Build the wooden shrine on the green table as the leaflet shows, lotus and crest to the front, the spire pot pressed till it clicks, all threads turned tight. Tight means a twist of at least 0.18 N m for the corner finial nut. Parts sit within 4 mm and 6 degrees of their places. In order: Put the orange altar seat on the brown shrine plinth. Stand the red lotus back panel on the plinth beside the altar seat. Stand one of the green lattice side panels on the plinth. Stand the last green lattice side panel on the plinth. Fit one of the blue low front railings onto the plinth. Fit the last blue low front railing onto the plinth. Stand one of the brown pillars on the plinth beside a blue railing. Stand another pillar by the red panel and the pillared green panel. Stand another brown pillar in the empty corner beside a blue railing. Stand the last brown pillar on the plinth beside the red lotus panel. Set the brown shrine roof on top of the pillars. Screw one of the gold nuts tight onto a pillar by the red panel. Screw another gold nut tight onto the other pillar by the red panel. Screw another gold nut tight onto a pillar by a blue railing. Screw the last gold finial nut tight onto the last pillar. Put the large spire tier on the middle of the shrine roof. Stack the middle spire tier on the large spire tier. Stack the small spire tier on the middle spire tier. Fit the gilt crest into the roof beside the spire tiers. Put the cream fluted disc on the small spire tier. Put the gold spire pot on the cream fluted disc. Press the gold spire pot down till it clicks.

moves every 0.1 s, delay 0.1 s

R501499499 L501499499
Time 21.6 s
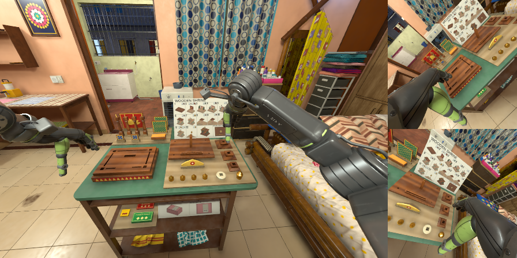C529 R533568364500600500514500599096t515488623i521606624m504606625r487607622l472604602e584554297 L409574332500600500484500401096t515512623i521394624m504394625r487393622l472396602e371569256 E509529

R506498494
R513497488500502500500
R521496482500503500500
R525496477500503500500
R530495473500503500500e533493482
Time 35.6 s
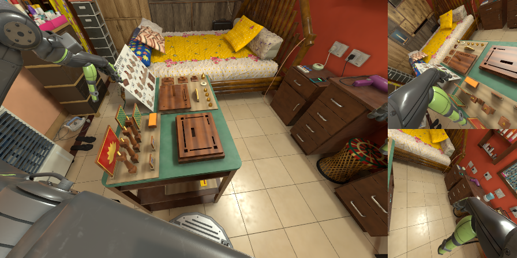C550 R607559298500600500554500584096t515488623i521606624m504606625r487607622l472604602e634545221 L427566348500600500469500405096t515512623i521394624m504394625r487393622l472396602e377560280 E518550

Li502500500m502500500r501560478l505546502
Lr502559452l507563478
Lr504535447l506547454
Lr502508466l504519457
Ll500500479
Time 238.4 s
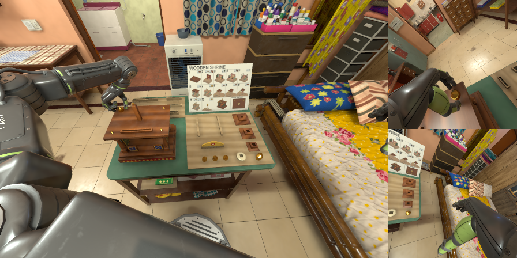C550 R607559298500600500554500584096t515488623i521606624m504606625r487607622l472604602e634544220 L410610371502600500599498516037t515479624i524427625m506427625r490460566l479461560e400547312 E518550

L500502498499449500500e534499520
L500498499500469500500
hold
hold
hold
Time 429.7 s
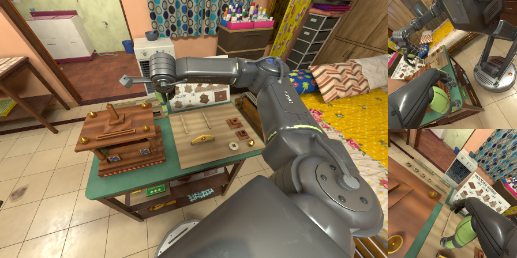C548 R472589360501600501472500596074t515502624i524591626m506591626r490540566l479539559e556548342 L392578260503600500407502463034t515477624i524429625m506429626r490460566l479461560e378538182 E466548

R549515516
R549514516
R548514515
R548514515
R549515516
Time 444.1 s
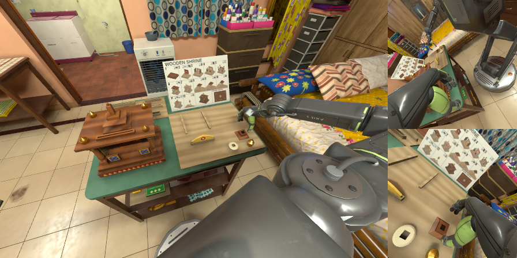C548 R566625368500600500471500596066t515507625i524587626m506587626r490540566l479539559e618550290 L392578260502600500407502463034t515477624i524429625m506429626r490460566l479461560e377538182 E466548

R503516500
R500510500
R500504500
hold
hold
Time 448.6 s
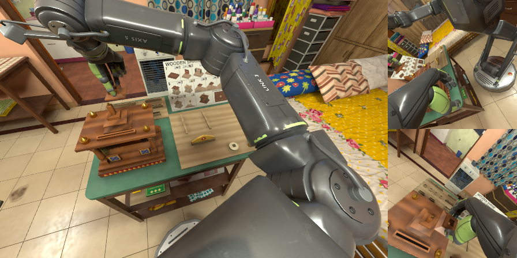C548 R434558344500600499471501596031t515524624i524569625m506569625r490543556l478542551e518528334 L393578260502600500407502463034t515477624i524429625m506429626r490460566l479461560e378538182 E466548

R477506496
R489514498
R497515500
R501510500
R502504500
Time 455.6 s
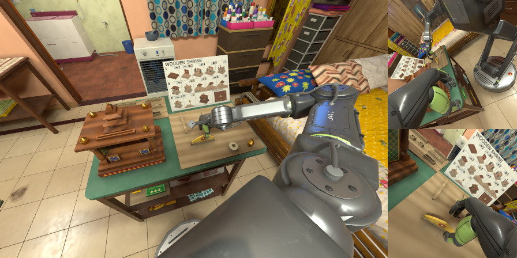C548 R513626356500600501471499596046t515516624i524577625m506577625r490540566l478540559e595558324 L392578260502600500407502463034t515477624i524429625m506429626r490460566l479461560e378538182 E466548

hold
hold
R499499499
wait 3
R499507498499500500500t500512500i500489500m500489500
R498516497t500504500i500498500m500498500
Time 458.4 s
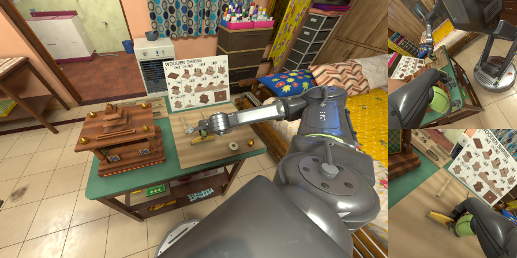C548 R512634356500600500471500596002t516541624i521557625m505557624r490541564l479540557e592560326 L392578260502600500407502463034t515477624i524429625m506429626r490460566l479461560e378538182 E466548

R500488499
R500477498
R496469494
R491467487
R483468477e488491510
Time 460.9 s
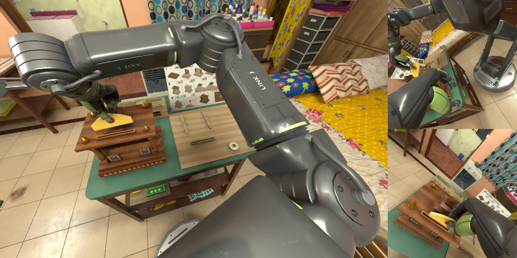C548 R433571324501600501467499595001t516542624i521558626m505558624r490541564l479540557e513524331 L393578260502600500407502463034t515477624i524429625m506429626r490460566l479461560e378538182 E466548

R497515501
R501510500
R502504499
hold
hold
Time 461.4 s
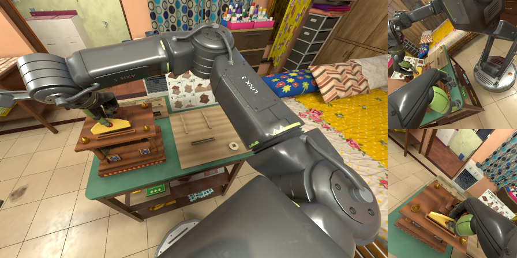C548 R430578325500600502467499594001t516542624i521558626m505558624r490541564l479540557e510528331 L393578260502600500407502463034t515477624i524429625m506429626r490460566l479461560e378538182 E466548

hold
hold
hold
R503499501
hold
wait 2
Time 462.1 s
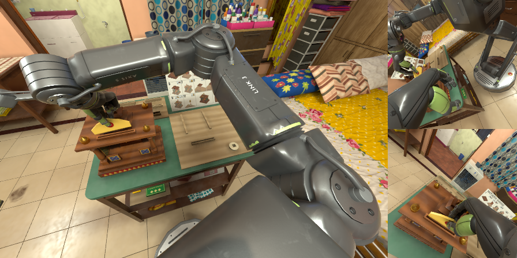C548 R430578325500600502467498594001t516542624i521558626m505558624r490541564l479540557e510528331 L393578260502600500407502463034t515477624i524429625m506429626r490460566l479461560e378538182 E466548

R502504500501501503500
R503509501502501505500
R504511501502501503500
R503510500
R501509499
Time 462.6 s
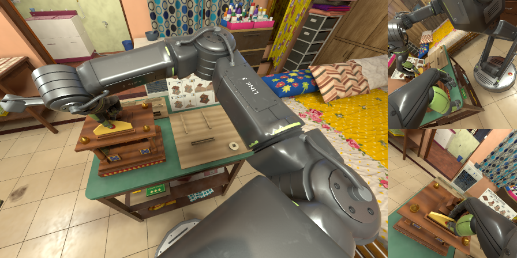C548 R431581326496600504469495595001t516542624i521558626m505558624r490541564l479540557e511530332 L393578260502600500407502463034t515477624i524429625m506429626r490460566l479461560e378538182 E466548

R501507500
R501504500
hold
hold
hold
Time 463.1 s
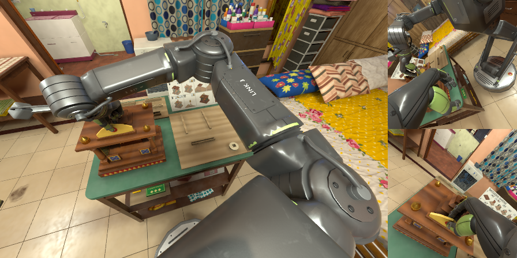C548 R430585326496600504469495595001t516542624i521558626m505558624r490541564l479540557e511531333 L393578260503600500407502463034t515477624i524429625m506429626r490460566l479461560e379538182 E466548

R503504500
R503507500
R503506500
R502502500500500501500
hold
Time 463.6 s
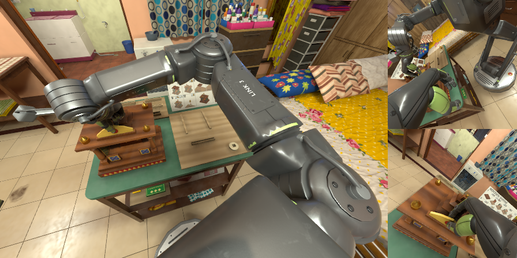C548 R430586326496600504469495595001t516542624i521558626m505558624r490541564l479540557e511532333 L393578260502600500407502463034t515477624i524429625m506429626r490460566l479461560e378538182 E466548

hold
R501500500t499501500i500496499m500497499
Rt501500500i500499500m500499500
R501499500t500498500i500502500m500502500
R502497500t500497499i499505500m500505500
R502488499t500491499i500508499m500509500l500500501
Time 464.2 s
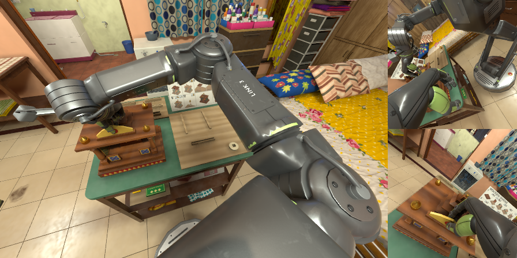C548 R430587326495600504469495595004t516539625i522558626m505558624r490541564l479540557e511532333 L393578260502600500407502463034t515477624i524429625m506429626r490460566l479461560e378538182 E466548

R503479500i501505500m501507501r500500501
R507473502t500494500i502502500m501501501l500500502
R515473505i502499500r500500502
R528487511
R540503517499500500500m501499500
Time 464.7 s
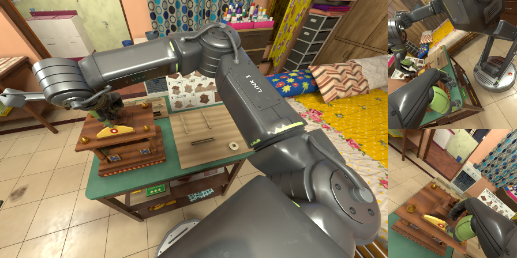C548 R433577327495600504469495595019t516531624i523564625m506564625r490541565l479540559e515527333 L393578260503600500407502463034t515477624i524429625m506429626r490460566l479461560e378538182 E466548

R546513520499500499500
R547515520
R547516519
R547516519499501499500
R547516518
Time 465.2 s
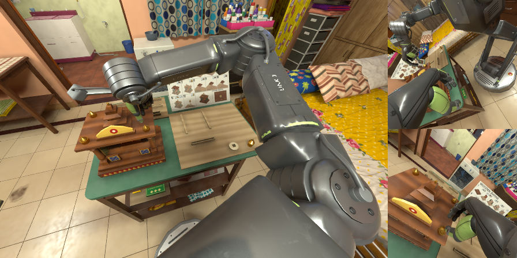C548 R456582337496600503469495595018t516530624i523564625m506563625r490541566l479540559e538531340 L392578260502600500407502463034t515477624i524429625m506429626r490460566l479461560e378538182 E466548

R548516517
R549516515
R549516514500500499500
R550517511
R550517509499501499500
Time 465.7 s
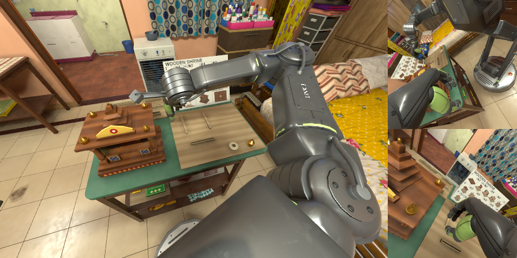C548 R481591346497600503469497595018t516530624i523564625m506563625r490541566l479540559e565539339 L392578260503600500407502463034t515477624i524429625m506429626r490460566l479461560e378538182 E466548

R550516507
R551516505
R550516503
R550516501500500499500
R551516499499501499500
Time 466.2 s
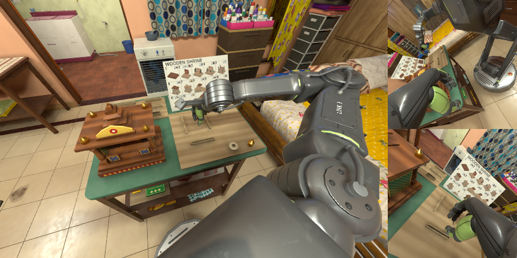C548 R507600350498600502470498595018t516530624i523564625m506563625r490541566l479540559e594549325 L392578260502600500407502463034t515477624i524429625m506429626r490460566l479461560e378538182 E466548

R550515497
R550516496500500499500
R550516496500500499500e531514445
R546519496e524512448
R542523497e518507453
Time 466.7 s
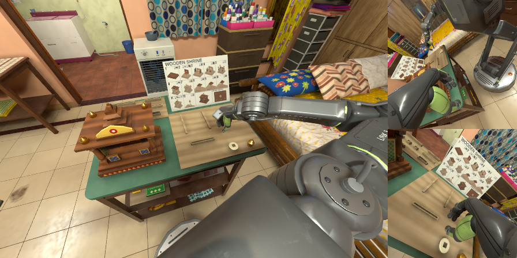C548 R534610349499600501471499596018t516530624i523564625m506563625r490541566l479540559e615556299 L392578260502600500407502463034t515477624i524429625m506429626r490460566l479461560e377538182 E466548

R534528498499501499500e512504466
R526533499
R516533500
R509531499
R504524500
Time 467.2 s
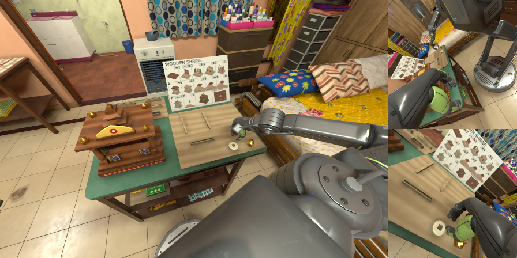C548 R551625349500600500471500596018t516530624i523563625m506563625r490541566l479540559e620558284 L392578260502600500407502463034t515477624i524429625m506429626r490460566l479461560e377538183 E466548

R501518500
R500510500
R500504500
hold
hold
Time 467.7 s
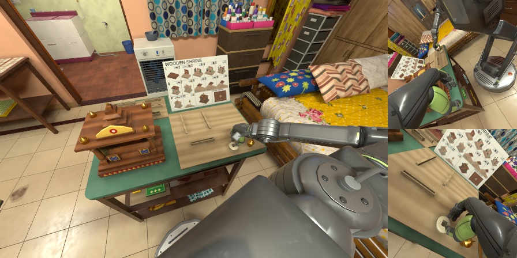C548 R552634348500600500471500596018t516530624i523563625m506563625r490541566l479540559e620558286 L392578260502600500407502463034t515477624i524429625m506429626r490460566l479461560e377538182 E466548

hold
hold
hold
R498500500
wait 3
Rt499487500i500512500m500513500
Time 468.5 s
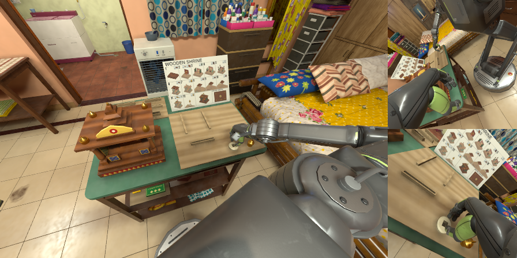C548 R551634348500600500471500596018t516530624i523563625m506563625r490541566l479540559e619558287 L392578260502600500407502463034t515477624i524429625m506429626r490460566l479461560e377538182 E466548

Rt499478500i500521500m500522500
hold
Rt500489500
hold
hold
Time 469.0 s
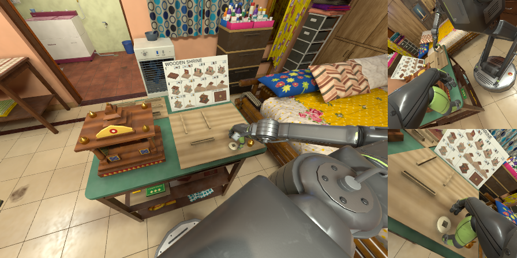C548 R551634348500600500471500596060t515509624i524584625m507585625r490541566l479540559e619558287 L392578260502600500407502463034t515477624i524429625m506429626r490460566l479461560e377538182 E466548

hold
hold
R499504499
R497512498e498505505
R496517498
R498517500
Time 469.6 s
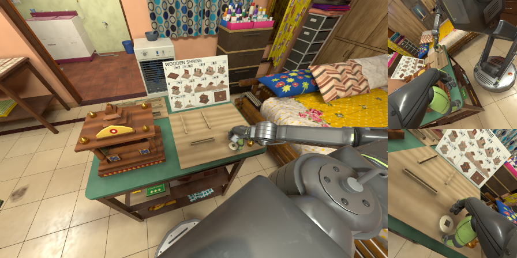C548 R550638348500600500471500596061t515509624i524584625m507585625r490541566l479540559e619559288 L392578260502600500407502463034t515477624i524429625m506429626r490460566l479461560e377538183 E466548

R500513500
Re498497506
hold
R500500499
hold
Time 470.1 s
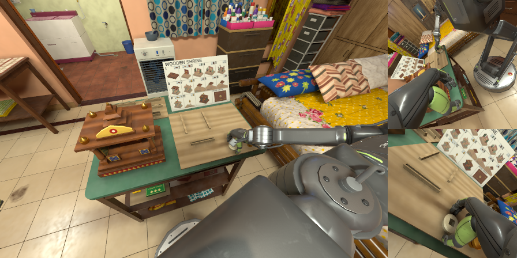C548 R550642348500600500471500596061t515509624i524584625m507585625r490541566l479540559e618559292 L392578260502600500407502463034t515477624i524429625m506429626r490460566l479461560e377538182 E466548

hold
Rt500512500i500488500m500488500
hold
Rt500505500i500499500m500498500
Rt501516497i499494499m500494498r500500498l500500499
Rt503531492i499486497m499487496r500500497l500500497
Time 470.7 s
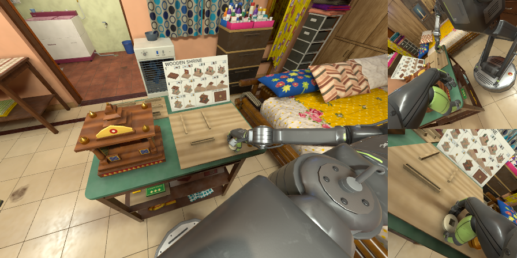C548 R550642348500600500471500596044t515517625i524576625m507576625r490541566l479540559e618559292 L392578260502600500407502463034t515477624i524429625m506429626r490460566l479461560e377538182 E466548

Rt504539486i498479495m499480493
Rm499481494r500500497
Ri498479495m500479494r500500497l501501498
Rt503534488i498480495m500481494l501501498
Rt502530491i499483497m500484496r500500497l501501498
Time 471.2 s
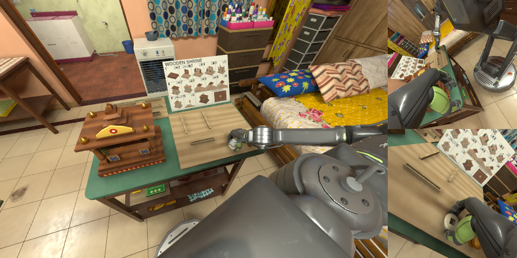C548 R550642348500600500471500596040t515522624i524576625m506577625r490541561l479540556e618559292 L392578260502600500407502463034t515477624i524429625m506429626r490460566l479461560e377538182 E466548

Rt502524494i499487498m499487497l500500498
R499493500t501516497i499491499m499491498r499500497l500500498
R498483500t501512498i499493499m500493499l500500498
R493474499t501509498i499495499m500495499r500501498l500501498
R485470499t501508498r500501498
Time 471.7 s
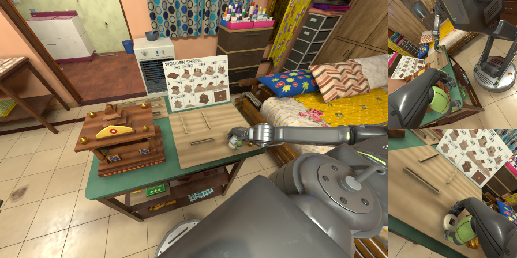C548 R550638348500600500472500596042t514520624i524575625m506576625r490541558l479541552e618558290 L392578260502600500407502463034t515477624i524429625m506429626r490460566l479461560e377538182 E466548

R473469499t501512498i499494499m500493498l500501499
R463470499t502519496i499491498m500490497r500502499
R457472499t503529492i499486497m500486496
R454472499t503531491i499485497m500485496
R453471499
